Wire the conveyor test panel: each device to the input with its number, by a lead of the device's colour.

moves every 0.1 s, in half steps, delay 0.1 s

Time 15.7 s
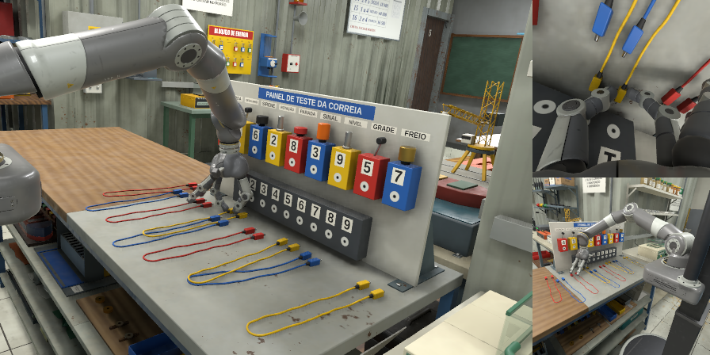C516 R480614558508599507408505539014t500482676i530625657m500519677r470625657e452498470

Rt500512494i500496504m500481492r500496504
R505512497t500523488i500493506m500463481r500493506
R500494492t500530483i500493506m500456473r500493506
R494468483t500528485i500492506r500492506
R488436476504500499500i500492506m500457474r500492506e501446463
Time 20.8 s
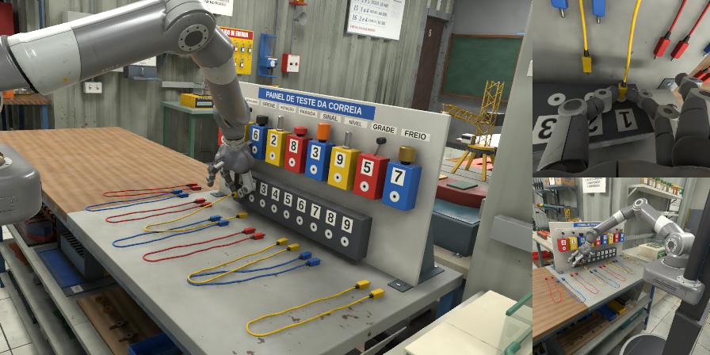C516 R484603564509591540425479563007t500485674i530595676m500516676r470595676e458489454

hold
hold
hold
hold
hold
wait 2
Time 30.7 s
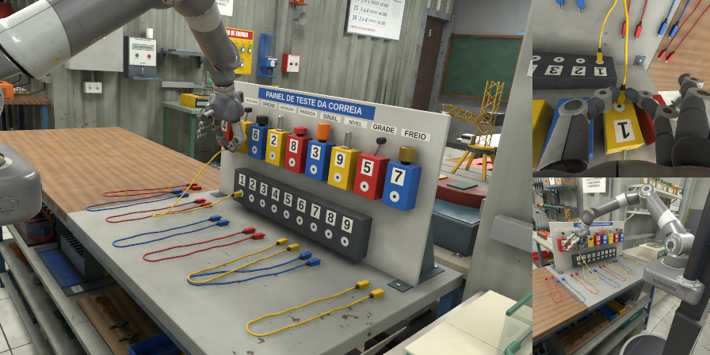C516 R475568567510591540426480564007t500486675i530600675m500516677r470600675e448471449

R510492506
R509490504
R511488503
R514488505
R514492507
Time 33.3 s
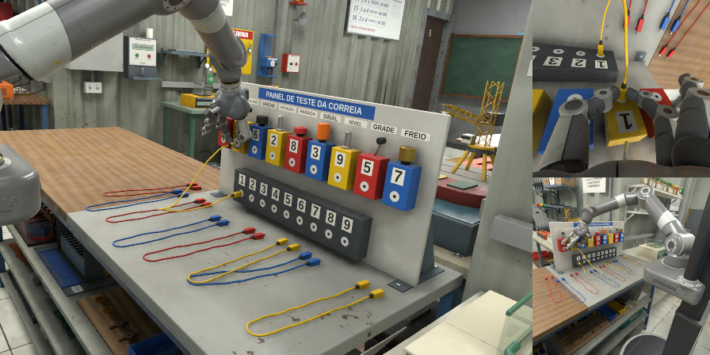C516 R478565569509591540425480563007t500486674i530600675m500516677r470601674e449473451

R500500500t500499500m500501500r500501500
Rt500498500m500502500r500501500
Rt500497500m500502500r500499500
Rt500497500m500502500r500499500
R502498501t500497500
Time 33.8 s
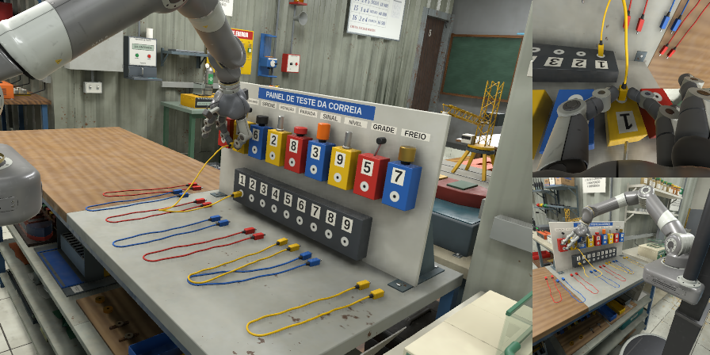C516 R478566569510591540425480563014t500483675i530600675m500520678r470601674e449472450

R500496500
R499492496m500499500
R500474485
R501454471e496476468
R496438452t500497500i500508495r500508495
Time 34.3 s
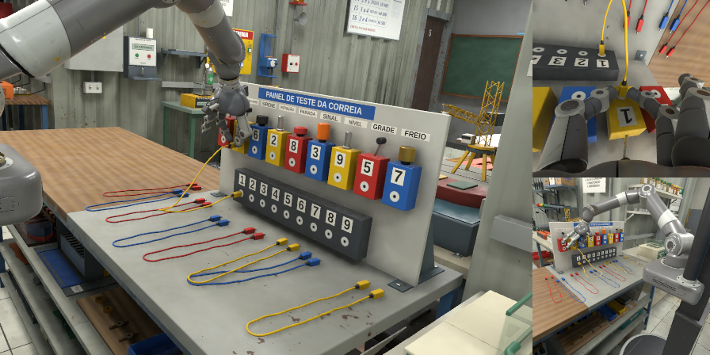C516 R478560566510591540426480564016t500481675i530600675m500520678r470601674e448469446

R492436436496500501500t500496501i500514491m500501500r500515491
R483462426492500502500t500496501i500515490r500515490
R477498425488500501500i500515489m500502501r500512491
R476536430482498503500i500511491r500505496
R473562437478498502500i500508494m500501500r500506495
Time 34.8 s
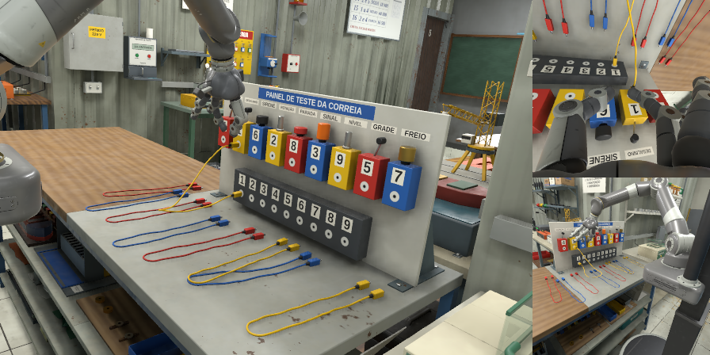C516 R473554546509594533426485565021t500477676i530620661m500522678r470616664e442458434

R475576442478498502500t500499500r500505496
R476578448476498502500i500502498r500505496
R480584455476500502500i500501499r500505496e514520530
R488590468477500500500r500505496e520532538
R499594480478498502500
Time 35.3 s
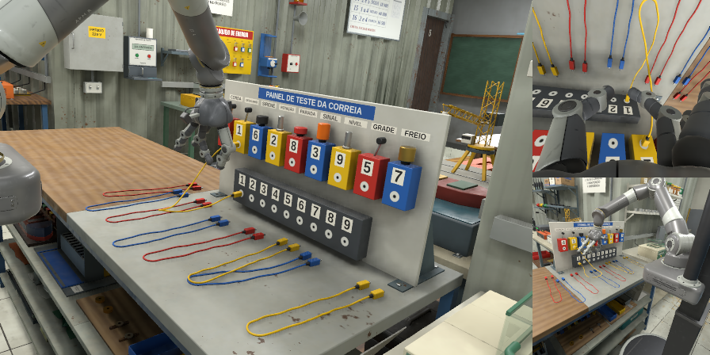C516 R467575533508599514425497566022t500476676i530624657m500522678r470622659e443460437

R508596492482498501500
R516596500487500499500r500502498
R519590503492500500500
R516572504
R511550503
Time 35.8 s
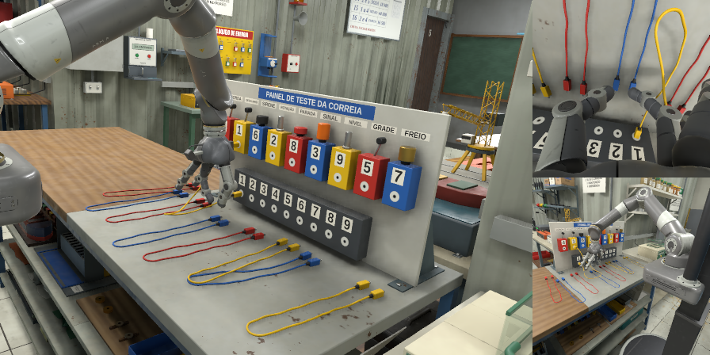C516 R471603532507600500425505566022t500476676i530625657m500522678r470623659e451477453

R504522501
R502504500
hold
hold
R506512499500490500500
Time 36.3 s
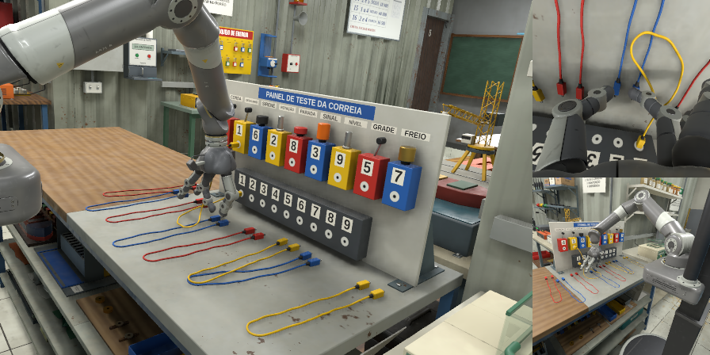C516 R472606532507600501425505566022t500476676i530625657m500522678r470623659e452478453

R512524499500482500500
R512536497500482500500
R508538498500486500500e515526502
R502524500e511518501
Re504504499
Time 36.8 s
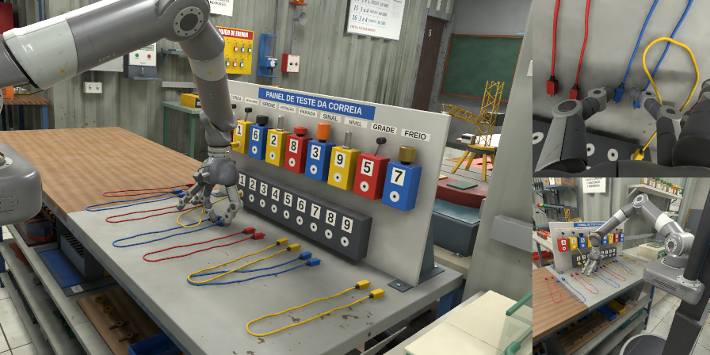C516 R474614532507600501417505555022t500476676i530625657m500522678r470623659e455484454

R498500500
hold
hold
R500504500
R500506500t500504500m500497500r500502498
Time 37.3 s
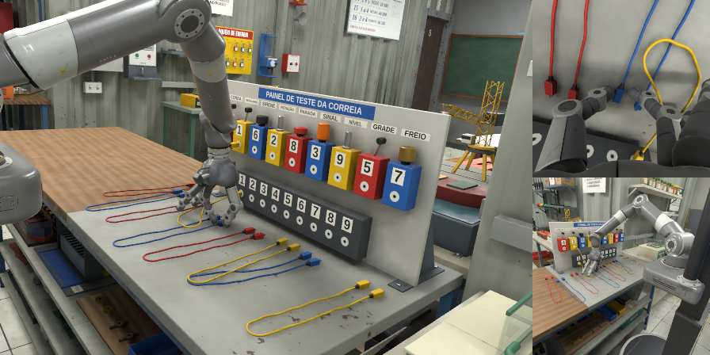C516 R474614532507600501417505555022t500476676i530625657m500522677r470623659e455484454

R500508500m500496500
R502510500t500504500m500497501
Rt500504500m500497501
R505512497500500498500t500504500m500497501
Rt500504500m500497501
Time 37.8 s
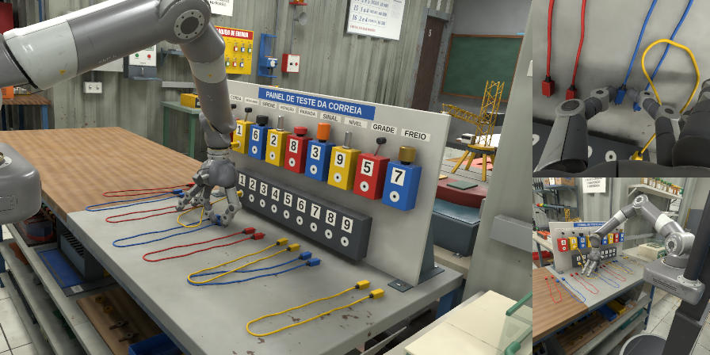C516 R474614532507600502417504555014t500481676i530625657m500518677r470622659e455485454

R505514495t500499500m500501501
Rt500511495i500496503m500483493r500501499
R505508495t500523489i500493506m500466483r500497502
R505484495t500531483i500493506m500455473r500494505
R506456492i500492506r500492506
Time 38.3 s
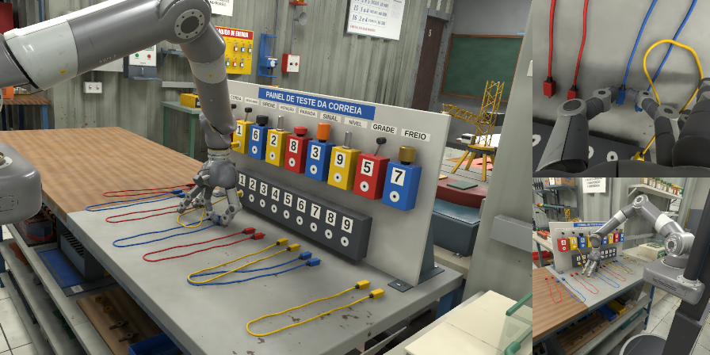C516 R475613531507600502417505555007t500485674i530619662m500515676r470616664e455483453

R508424492502500500500i500492506r500494504
R512412489504502501500i500492506r500496503
R506444492i500492505
R501484498500500500500i500492505r500502499
R501500504i500492505
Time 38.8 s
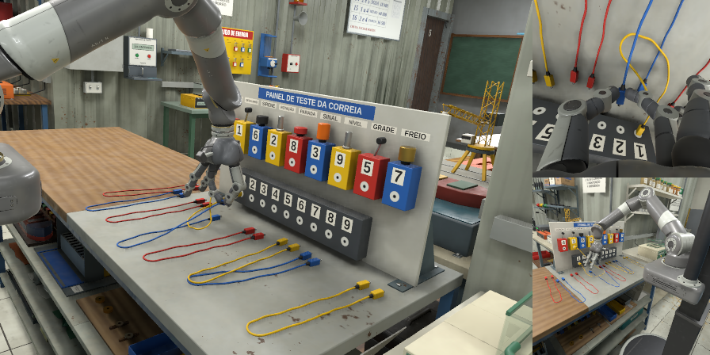C516 R476598529507600504417504556007t500485674i530608670m500515676r470608670e452474447

R500500502500500500500i500492505r500499500e505506495
hold
R501500498r500498501
Rr500495503
hold
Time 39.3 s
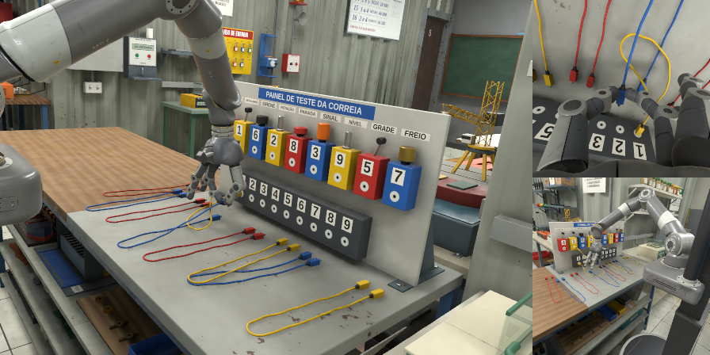C516 R476598530507600504417504556007t500485674i530599675m500515676r470606671e452475446

R503484497506502500500
R511454495519506501500
R520444499527510501500r500498501
R531460507529510501500
R538488519527508501500
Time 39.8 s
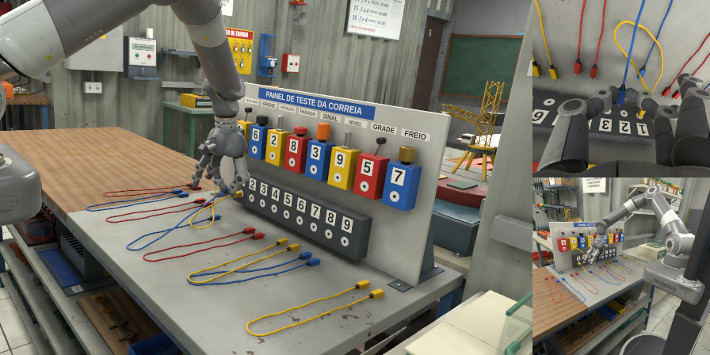C516 R481588530508597521421493560007t500485674i530599675m500515676r470601674e452470435

R544516526529510501500r500498501
R546542527527508501500
R544566528521506501500
R538572527513504501500
R527560524
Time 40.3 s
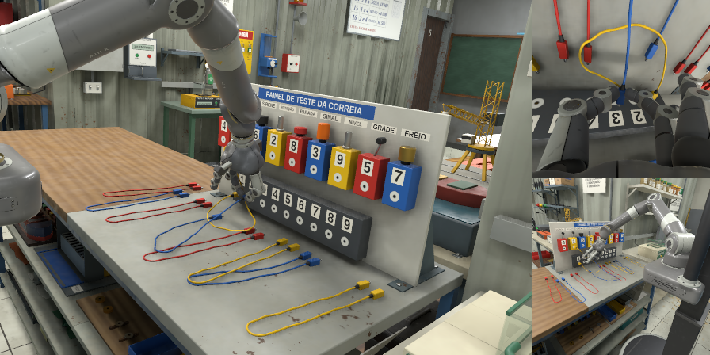C516 R492600538508591539425480563007t500485674i530599675m500515676r470600674e461483432

R516536514
R507516504501500498500
hold
hold
hold
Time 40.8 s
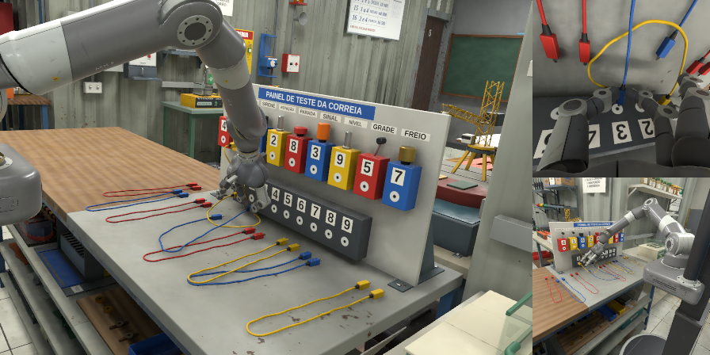C516 R495605540509591541425480563007t500485674i530599675m500515676r470600674e463487434

R502500501
R505500503500502500500
R508500506
R510500508
R510500508
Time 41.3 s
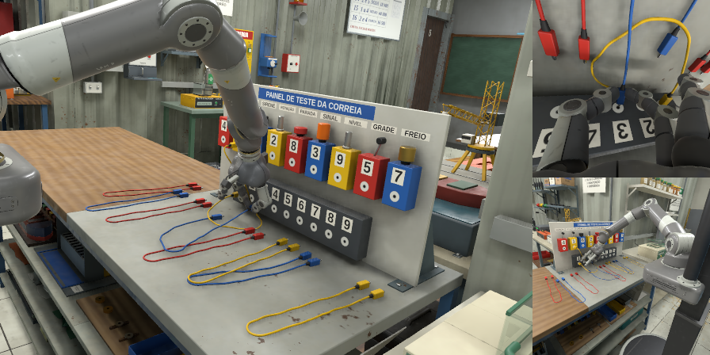C516 R496605541509591540425480563007t500485674i530599675m500515676r470600674e463488435

R510498508
R507494504
R507488502
R507486502
R509486504
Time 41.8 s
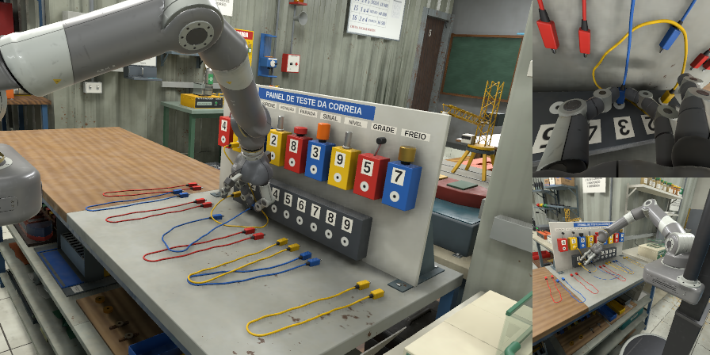C516 R498604542509591540425480563007t500485674i530599675m500516676r470600675e463488436

R512488505
R513490509
R516494513
R522496515
R520496513
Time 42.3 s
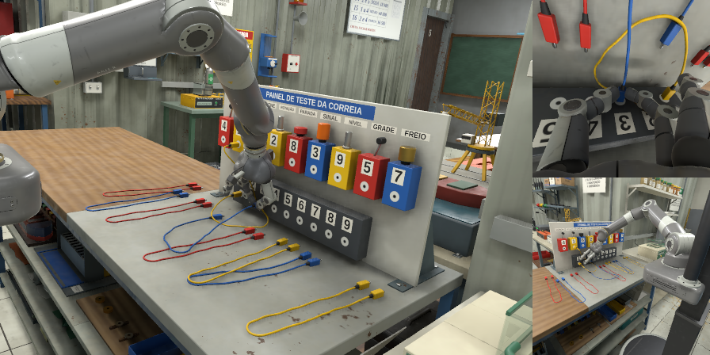C516 R499603543508591540425479563007t500486674i530599675m500516676r470600675e464490436

R515496511
hold
hold
R507498504t500525487i500502498m500460477r500501499e503504495
R500500500501500498500t500512495i500512493m500477490r500511493e502498491
R500500500t500496501i500520487m500498500r500520486e500496498
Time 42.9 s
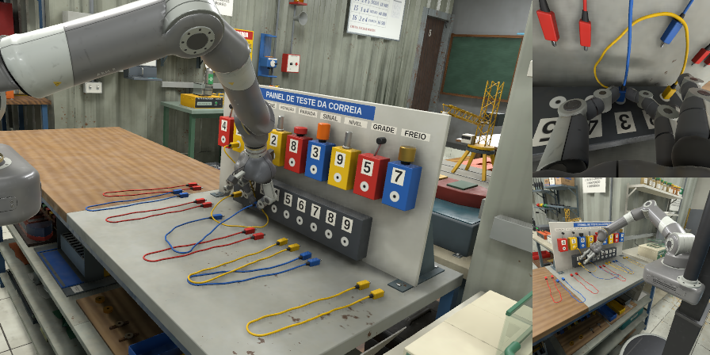C516 R499603543509591540425479563007t500485674i530602673m500516676r470602673e464490435

Rt500490502i500521485m500506502r500521485
Rt500490502i500513490m500507502
R502500500t500491501i500508493m500507501r500510492
R500498498t500497500m500503500r500507494
R499492496m500499500
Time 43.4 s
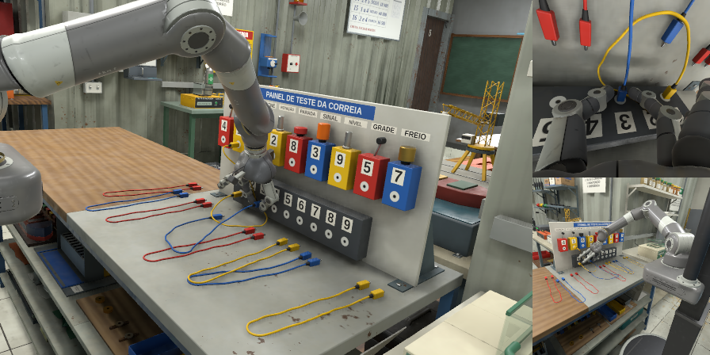C516 R499603543509591540425480563026t500475676i530624658m500523678r470626656e464489435

R502474483t500501500m500499500
R510454466m500499500
R522440447r500499500
R534436431498500500500r500499501
R536440425490500502500
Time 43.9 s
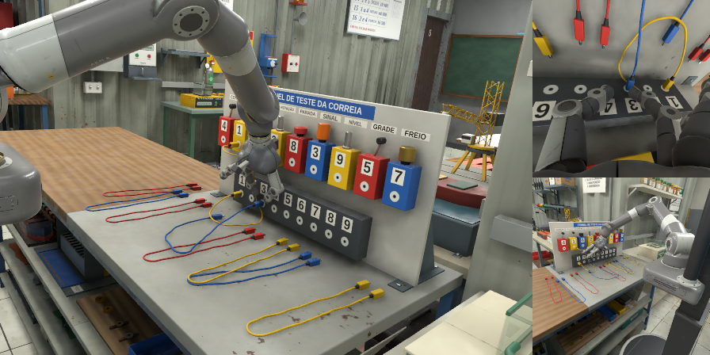C516 R504590532510591540425480564024t500475676i530624657m500522678r470625657e462482424

R528450423482500503500
R505472431474500503500r500500499
R485494440469498502500r500499501
R476520461469498502500r500500499e488486534
R474540480471500501500e496504550
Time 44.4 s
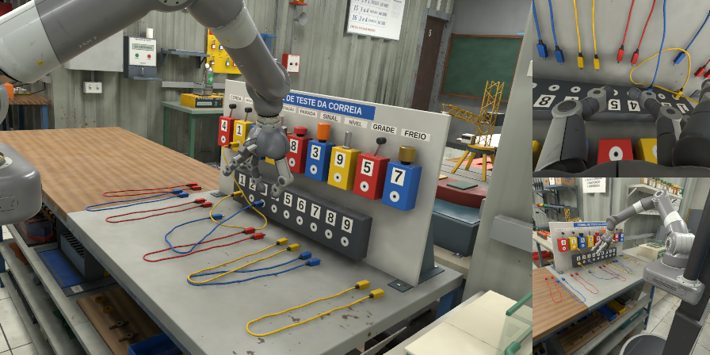C516 R504585514508598519425494566024t500475676i530625657m500522678r470623659e457473423

R478568493471500501500e505522567
R480586501473500501500r500505496e512538573
R483580504482500501500r500505496e514540554
R489560505
R492530502r500502498
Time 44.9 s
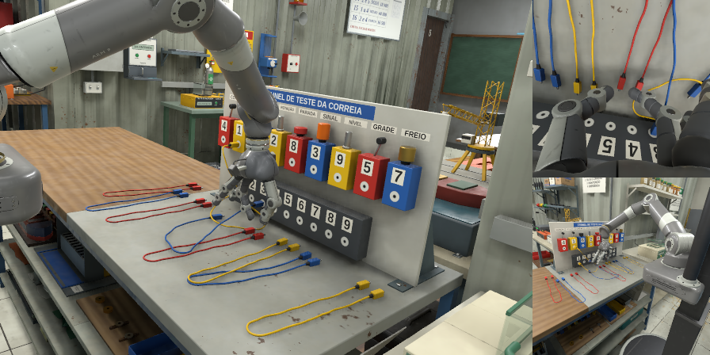C516 R499605513507600500425505566024t500475676i530625657m500522678r470624657e460482438

hold
hold
R500500500
R500502500
R500514500500494500500
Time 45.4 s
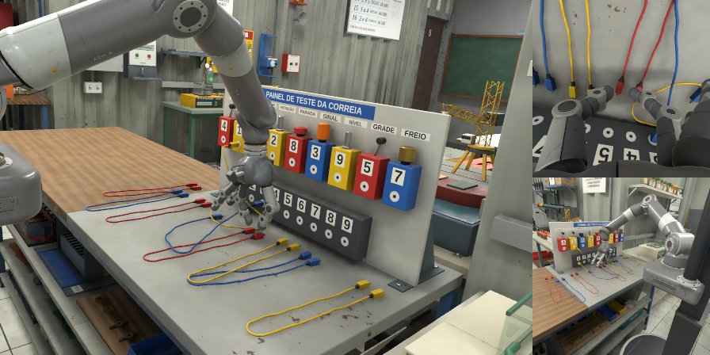C516 R499606513507600500425505566024t500475676i530625657m500522678r470625657e460482438

R502526501500488500500
R502532501500490500500
R500534500500492500500
R500526500
R502516500t500504500m500496500
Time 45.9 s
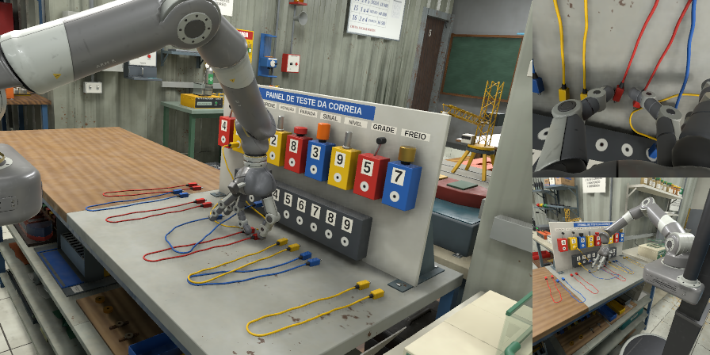C516 R499614514507600501420505559023t500475676i530625657m500522678r470625657e462487440

R500510500t500505500m500495500
R501510498t500505500
R505512495t500505500m500496501
R505512495t500505500
R505514495t500505500m500497501
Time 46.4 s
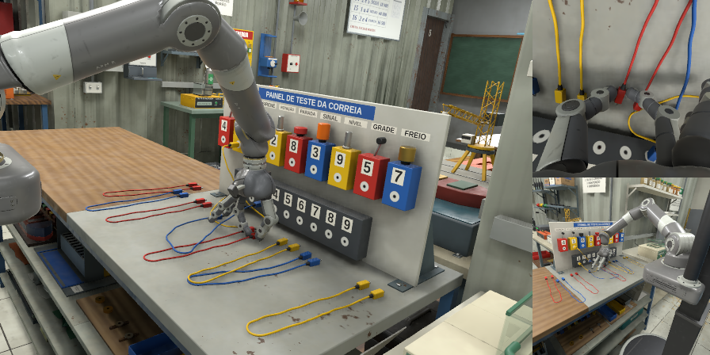C516 R499614514507600501420505559013t500482676i530625657m500518678r470625657e462488440

Rt500505498i500499501m500493498r500499501
Rt500516493i500495504m500475489r500495505
R505508495t500527485i500493506m500459476r500493506
R498482492t500529483i500492506m500455472r500492507
R494450491t500529484i500492506m500456473r500491507
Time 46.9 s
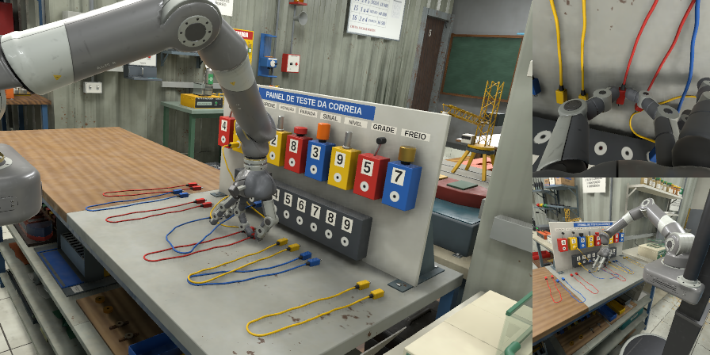C516 R499613513507600501420505559007t500485674i530618662m500516676r470617664e462486439

R489418490506502500500i500492506r500493505e482448461
R487410489511502501500i500492505r500494504e480446447
R494442491i500492505r500495503
R498482499502500501500i500492505r500495503
Ri500492505r500495503
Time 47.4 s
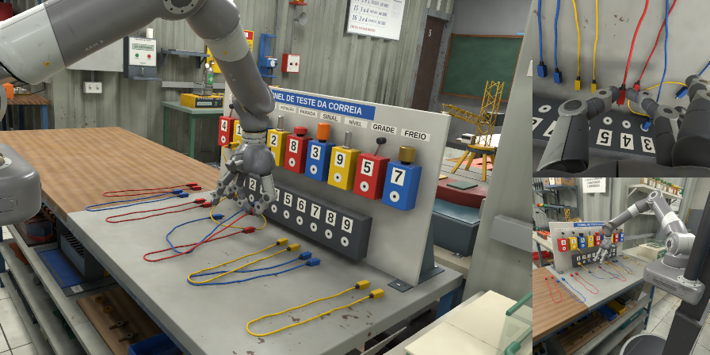C516 R497597511507600506420502560007t500486674i530606670m500516676r470607670e457476430

Ri500492504r500494503
Ri500492504
Ri500494503r500496502
R502494500504502501500r500495502
R501470496517504504500
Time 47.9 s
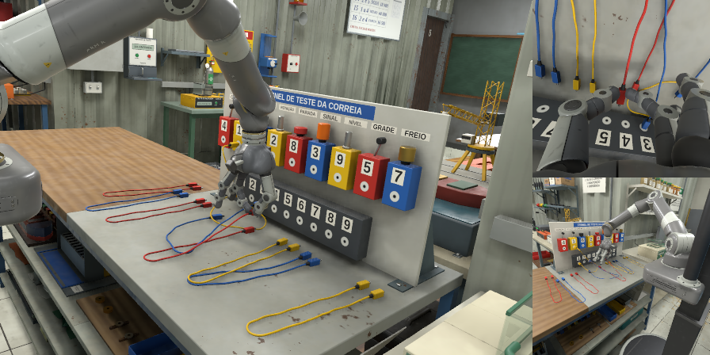C516 R497597512506600507420501561007t500486674i530595676m500516676r470600674e458476430

R502454491528506505500r500496502
R514460497531506507500
R527478508531506509500
R537506517533506508500
R540530519534506506500
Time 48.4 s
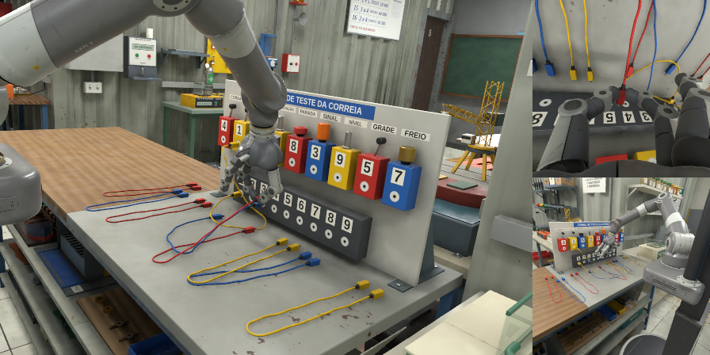C516 R502589513502594535425478562007t500486674i530595676m500516676r470596676e460479411

R541556525530506505500
R538568529522504505500
R532566527511502503500
R521550519
R509524510
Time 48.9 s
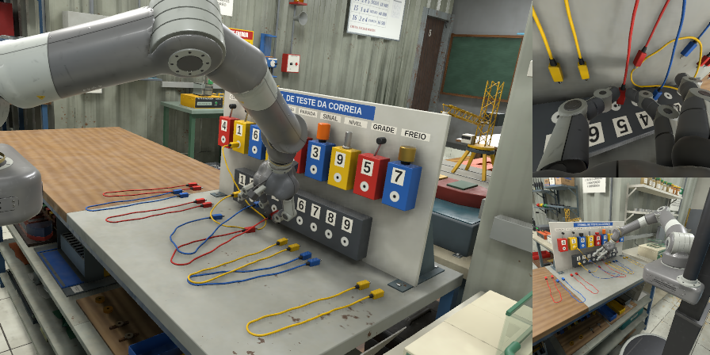C516 R511605520499587549428465560007t500486674i530595676m500516676r470596676e469499409

hold
R500500498
hold
hold
R504500501
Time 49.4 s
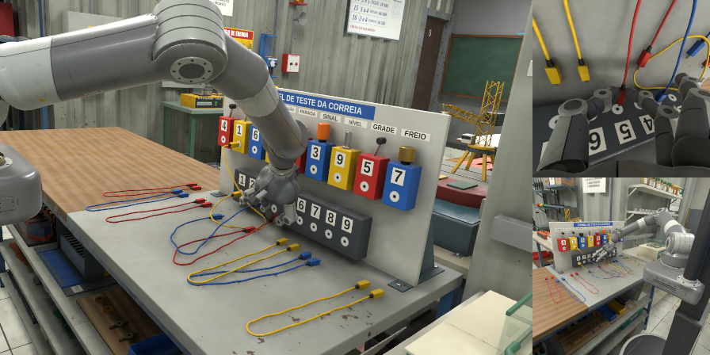C516 R512605520500587550428466560007t500486674i530595676m500516676r470596676e469499409

R509502504500502500500
R510502506
R508500508
R508498508
R510498508
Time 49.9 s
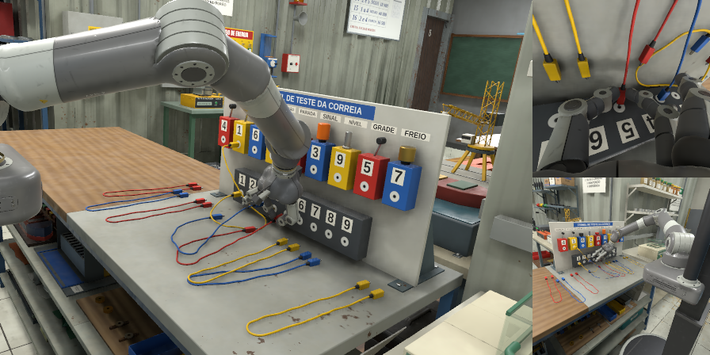C516 R514606522500587550428466561007t500486674i530595676m500516676r470596676e470501411

R509494504
R506488500
R508486500e500502494
R511486501
R512490505
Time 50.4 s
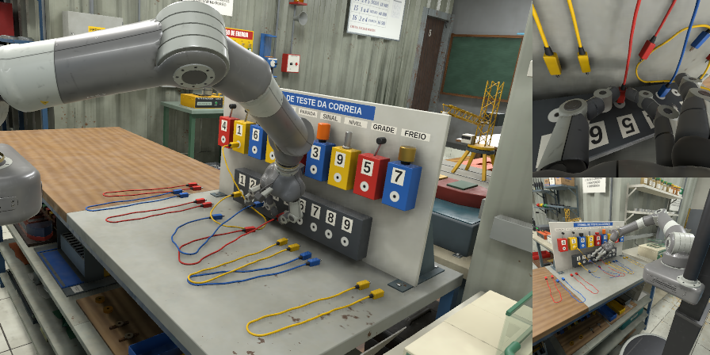C516 R515604522500587549428466561007t500486674i530595676m500516676r470596676e470501411

R514494507
R518496512
R518496514
R517496510
R516498513
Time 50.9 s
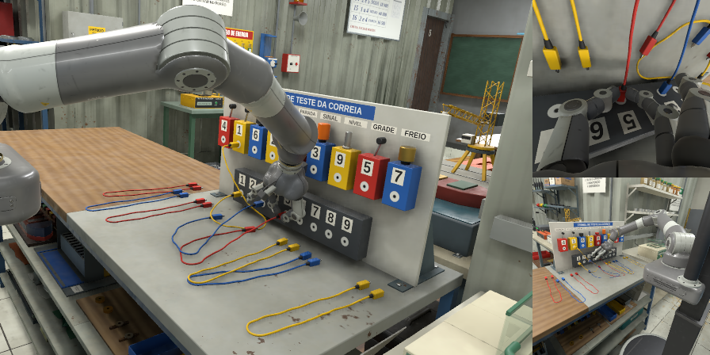C516 R517603523499587549428465560007t500486674i530595676m500516676r470596676e471503413

hold
hold
R505500505t500519491m500469485r500499500
R500500500t500505498m500492497r500499500
R500500500t500499500m500501500r500501500
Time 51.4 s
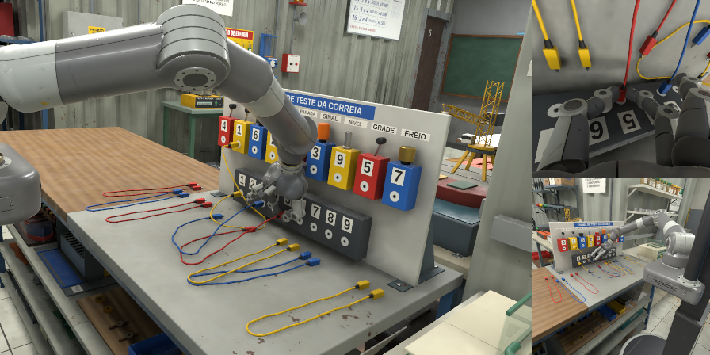C516 R517603523500587549428466560008t500486674i530595676m500517677r470595676e470502412

Rt500498500m500501500r500501500
Rt500497500m500502500
hold
R500498498
R500494494
R505478480r500499500
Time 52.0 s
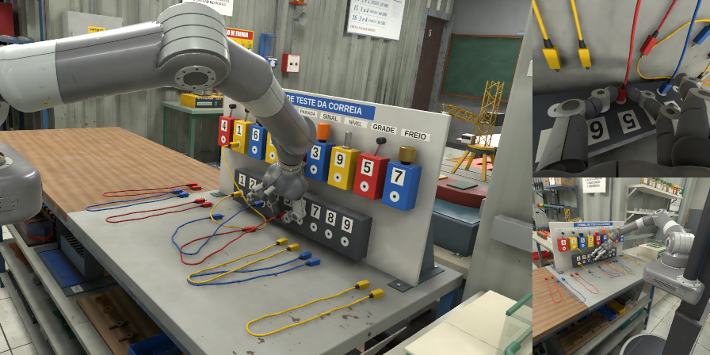C516 R517603523500587550428466560015t500482674i530595676m500520677r470596676e470502412

R511460464
R527448444t500497500i500505497r500505497
R538446430t500495501i500516491r500516491
R540446424494496500500t500495501i500517491m500501501r500517490
R529450427485494498500t500496501i500516490r500516490
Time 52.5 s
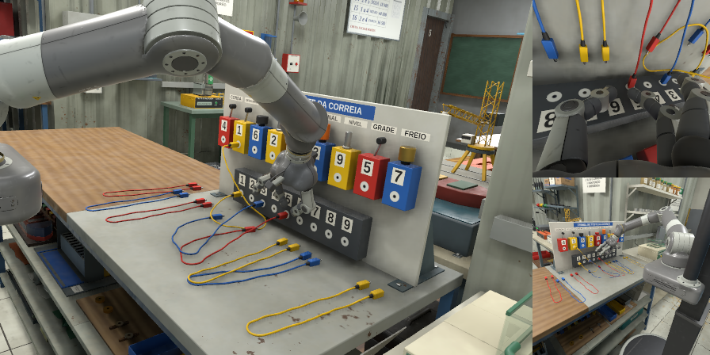C516 R523591509501587549428467561018t500479675i530605671m500521677r470605671e467494400

R503458446478492495500i500514490r500513490
R477472465471488493500i500511491r500511491
R457494486467488492500i500508494
R452514504467488492500r500504497e486460559
R463534518467486492500i500502498
